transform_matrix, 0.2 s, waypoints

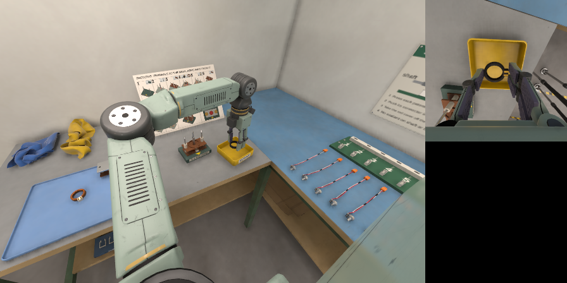R 622 -394 870, 1 0 -100, -99 -15 0, 49. Base. Camera 228 -44 1319, 65 -39 -65, -52 -86 0
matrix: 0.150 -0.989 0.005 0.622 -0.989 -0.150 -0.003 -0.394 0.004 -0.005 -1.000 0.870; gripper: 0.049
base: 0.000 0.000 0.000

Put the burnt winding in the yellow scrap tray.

matrix: 0.150 -0.989 0.005 0.622 -0.989 -0.150 -0.003 -0.394 0.004 -0.005 -1.000 0.856; gripper: 0.040
